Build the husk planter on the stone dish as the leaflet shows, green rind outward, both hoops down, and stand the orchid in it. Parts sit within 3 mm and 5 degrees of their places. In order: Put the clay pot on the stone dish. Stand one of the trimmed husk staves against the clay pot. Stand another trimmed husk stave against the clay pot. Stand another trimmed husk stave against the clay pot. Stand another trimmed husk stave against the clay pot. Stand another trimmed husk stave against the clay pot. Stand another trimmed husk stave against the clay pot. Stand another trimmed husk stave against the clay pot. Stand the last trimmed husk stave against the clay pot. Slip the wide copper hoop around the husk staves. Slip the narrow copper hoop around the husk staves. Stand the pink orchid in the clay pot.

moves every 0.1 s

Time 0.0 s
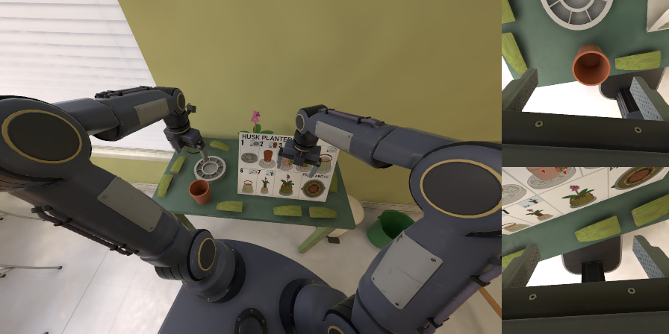C552 R540623342500600500593500464110e562534273 L442617356500600500593500464110e433530284

R501499499 L501499499
R501497501501501500500 L500502497
R502494505501503501500 L500506495
R503488513503507502500 L500513491
R505482521504512503500 L501522487
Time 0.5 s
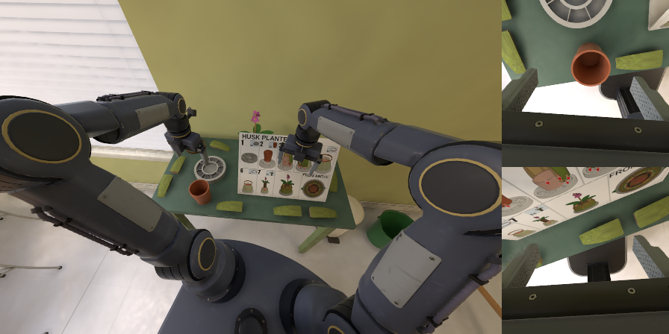C552 R541619346498600503591503458110e562534273 L442622354500600500593500464110e433530283

R506475530505517504500 L501532482
R506469536506520505500 L500538478
R507465540507522507500 L500539478
R508465541507522508500 L501533480
R508465541507522508500 L501525485
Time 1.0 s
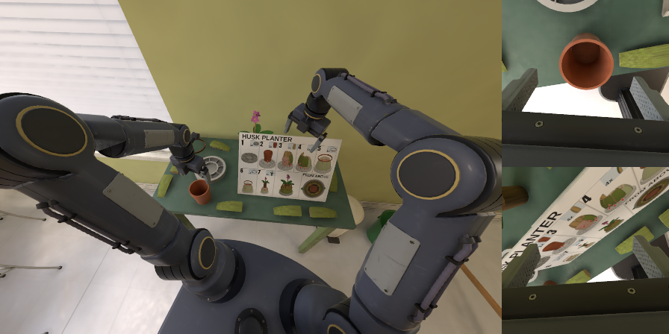C552 R544603366491598515568518429110e561537278 L442640344500600500593500464110e433530285

R508465541506522508500 L500516490
R507467538505520508500 L500508494
R506472533504517508500
R505479524504513506500
R503486515503508504500
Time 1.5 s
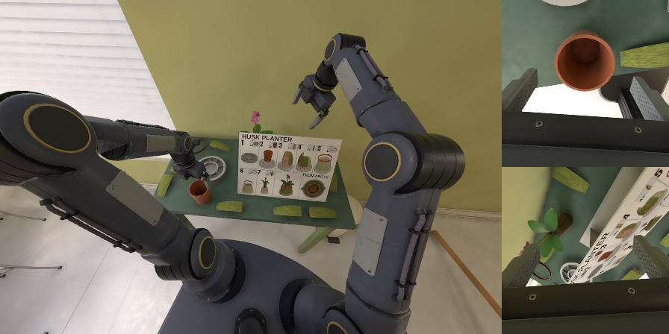C552 R547589383485595526541530414110e559546289 L442643342500600500593500464110e433530286

R502492507502504502500
hold
hold
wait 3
R501498498 L501499498
hold
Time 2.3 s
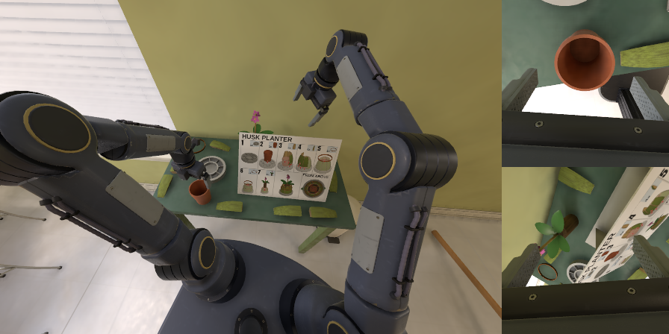C552 R547588384484595527539531413110e559547291 L442643342500600500593500464110e433530286

hold
hold
L500502499
L500506499
L500513499
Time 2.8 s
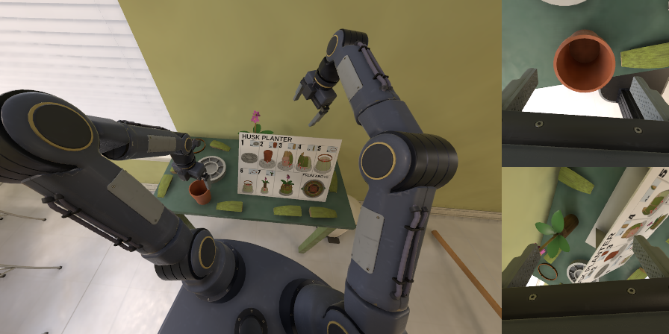C552 R547588384484595527539531413110e559547291 L442645342500600500593500464110e433530287

L500519499
L500525500501500500500
L500528500
L500526499
L501522498
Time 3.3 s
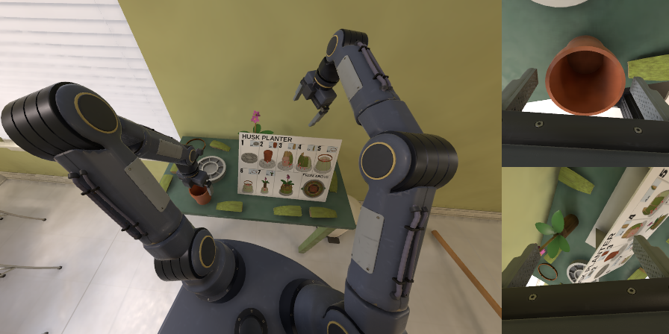C552 R547588384484595527539531413110e559547291 L442659342500600500593500464110e433534299

L501515498
L500508499
L500503499
hold
hold
L500499499500500500471
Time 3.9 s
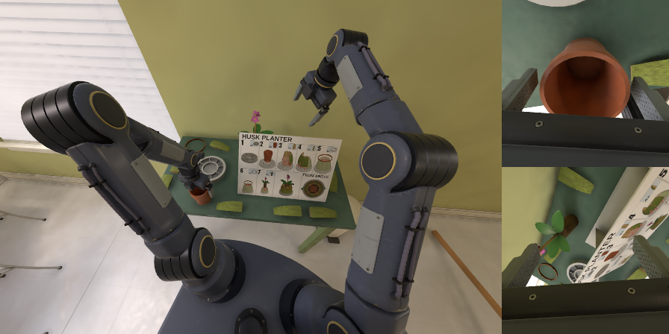C552 R547588384484595527539531413110e559547291 L442662342500600500593500464110e434536303

hold
hold
L501499499
hold
hold
R501499497 L501498499
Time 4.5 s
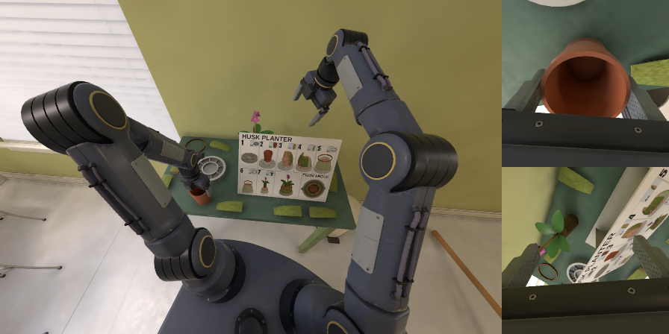C552 R547588384484595527539531413110e559547291 L442662342500600500593500464087e434536303

R501499493499501500500 L501495499500500500492
R500499486499502500460 L501491499
R499500475498503500460 L500483500
R499499464497504500460 L500476502
R499499453496505500500 L501469509
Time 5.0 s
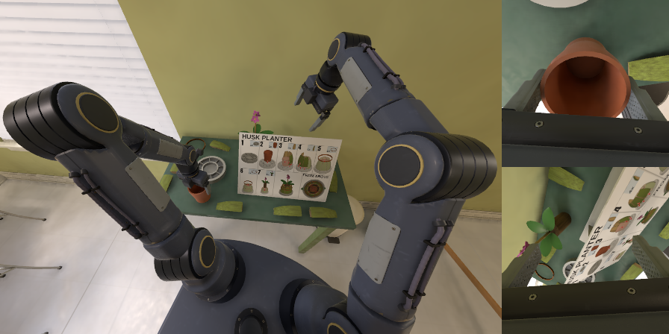C552 R547588375485596525535529411100e560540282 L442656343500600500593500464087e433533298

R498500447496506500463 L502468517
R498503446495507499500 L503472529
R498508449494507499500 L504477538
R498519458494506499500 L504484545
R499530465495506499500 L504489549
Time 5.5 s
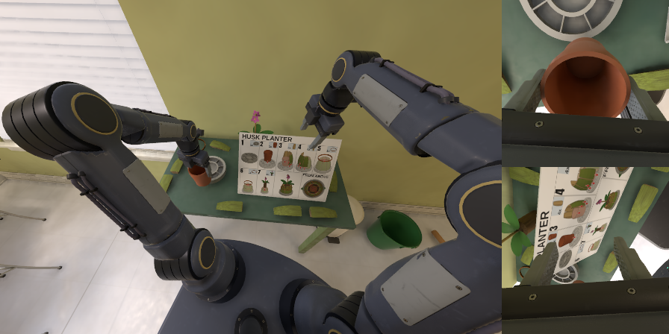C552 R545592351489598519525521405063e563530262 L443644359500600500593500464087e434534300

R500540473495507499500 L504495549
R500546477495507499500 L504499546
R499549480495506499500 L503506537
R500550481495506499500 L502511526
R500550481496507498500 L501514514
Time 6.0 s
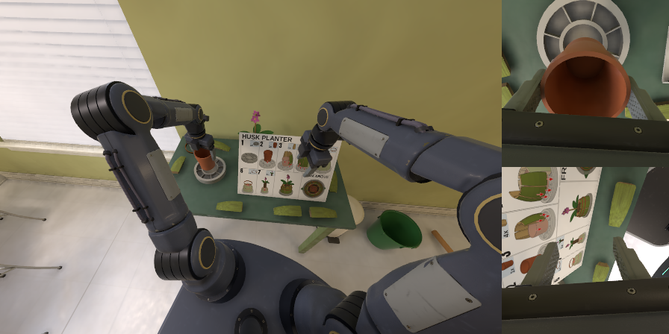C552 R545616339493599511513512402063e562529260 L445645380500600499593500464087e437542316

R500551481496507498500 L501515506
R499551481496507498500 L500512501
R500552481496507499500 L500507499
R500551481496507498500 L500502499
R501549481496506498500
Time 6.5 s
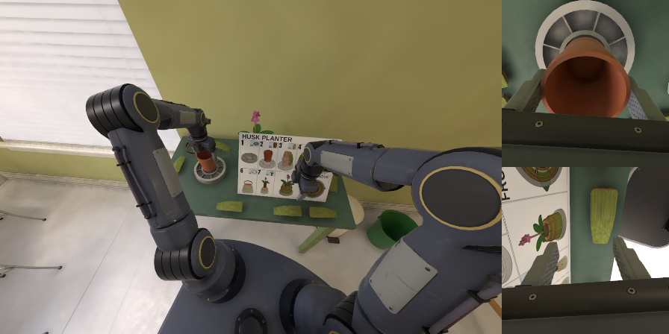C552 R545643330497600504501504400063e557532269 L445651382500600500593500464087e438544320

R500544483497506498500
R500537486497505499500
R500525490498503499500
R501516493499502500500
R501507496
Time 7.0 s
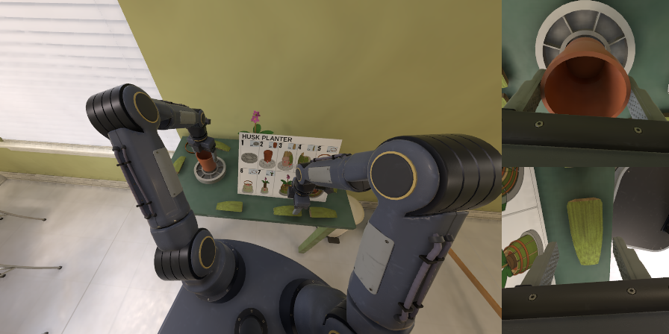C552 R544660324500600500494500400063e552537279 L445651382500600500593500464087e438544320

hold
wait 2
L501500499
L501501498
L501503498
L500504498501500501500
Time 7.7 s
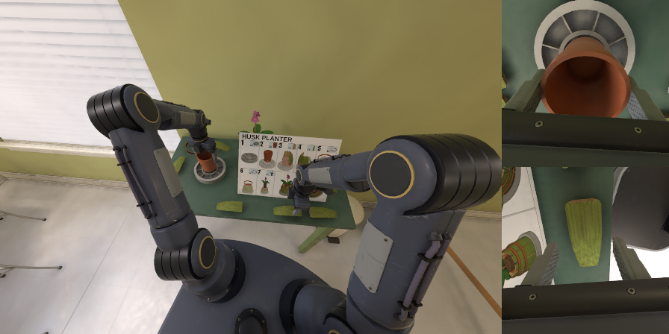C552 R544661324499600500493500400063e552538279 L445652382500600500593500464087e438545321

L500505499
L501504499
L500504499
L500504499
L500504499
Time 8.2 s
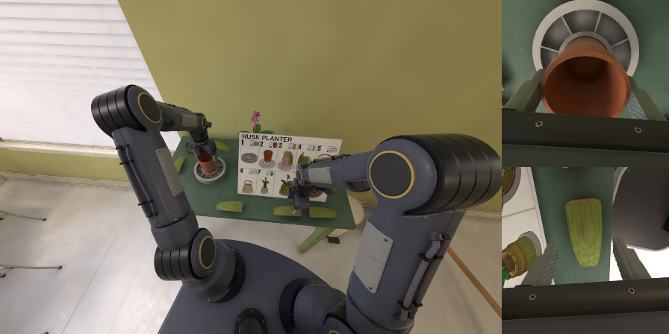C552 R544661324499600500493500400063e552538279 L445655382499600501593501464087e438546322

L501504499
L501504499
L501504499
L500504498
L500503498
